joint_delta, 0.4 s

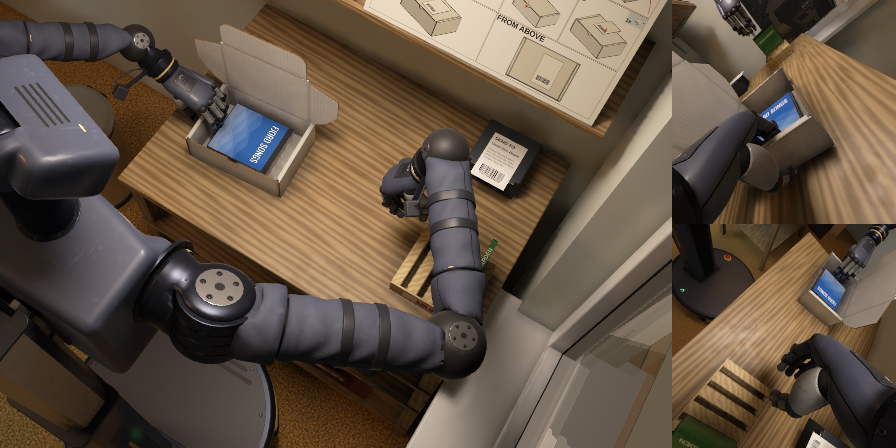R joints 64 63 -68 99 92 -83 -62, 474 -336 970, 3 -38 -93, -7 92 -38, 28, tips 15 25 124, 21 68 125, 4 68 125, -12 69 122, -27 71 110. L joints 55 47 -86 81 125 -43 -84, 494 157 818, 1 -21 -98, -8 97 -21, 24, tips 15 -28 124, 20 -66 125, 4 -66 126, -12 -66 121, -28 -69 109. Torso joints 760. Base. Camera -125 -498 2228, 37 19 -91, 52 -85 3

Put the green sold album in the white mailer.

R511582486436514490367501t500500500i500500500r500500500l500500500 L499499500499500500499501t500500500i500500500m500500500r500500500 B500500500
